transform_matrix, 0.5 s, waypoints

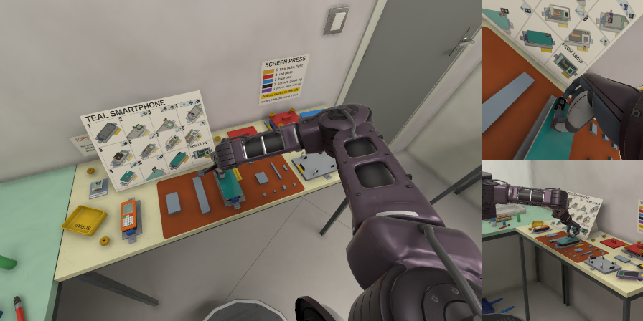R 554 -105 34, 0 0 -100, 100 2 0, 14, tips 14 20 91, 14 57 92, 5 37 57, -8 35 51, -18 34 46. Base. Head -20 49. Camera 125 -29 581, 62 -23 -75, -34 -94 0
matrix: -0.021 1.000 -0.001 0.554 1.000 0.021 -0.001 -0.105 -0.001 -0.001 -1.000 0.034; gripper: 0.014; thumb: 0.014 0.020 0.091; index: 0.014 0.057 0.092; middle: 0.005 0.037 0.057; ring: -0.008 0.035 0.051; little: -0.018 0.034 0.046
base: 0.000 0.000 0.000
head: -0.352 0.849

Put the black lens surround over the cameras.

matrix: -0.024 1.000 -0.001 0.554 1.000 0.024 0.000 -0.105 0.000 -0.001 -1.000 0.028; gripper: 0.011; thumb: 0.014 0.022 0.091; index: 0.014 0.055 0.091; little: -0.017 0.034 0.046
